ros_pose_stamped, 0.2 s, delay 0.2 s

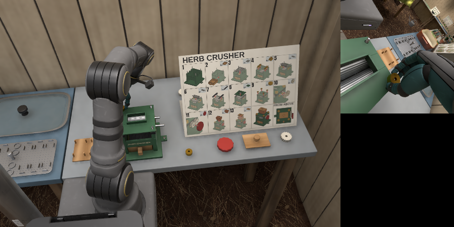R 397 -1 140, 0 -1 -100, -34 94 -1, 18, tips 13 24 104, 18 55 105, 3 55 105. Base. Camera -371 -164 956, 66 0 -75, -6 -100 -5
pose: {position: {x: 0.3966, y: -0.0007, z: 0.1402}, orientation: {x: 0.171, y: -0.985, z: 0.004, w: 0.001}}
gripper: {position: 0.0181}
thumb: {thumb_x: 0.0129, thumb_y: 0.0242, thumb_z: 0.1040}
index: {index_x: 0.0178, index_y: 0.0549, index_z: 0.1048}
middle: {middle_x: 0.0032, middle_y: 0.0548, middle_z: 0.1052}
base: {forward: 0.0000, left: 0.0000, turn_left: 0.000}

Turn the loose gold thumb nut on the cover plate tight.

pose: {position: {x: 0.3968, y: -0.0007, z: 0.1413}, orientation: {x: -0.367, y: -0.930, z: 0.002, w: 0.000}}
gripper: {position: 0.0022}
thumb: {thumb_x: 0.0137, thumb_y: 0.0371, thumb_z: 0.1002}
index: {index_x: 0.0177, index_y: 0.0459, index_z: 0.1028}
middle: {middle_x: 0.0032, middle_y: 0.0488, middle_z: 0.1032}
base: {forward: 0.0000, left: -0.0001, turn_left: 0.000}
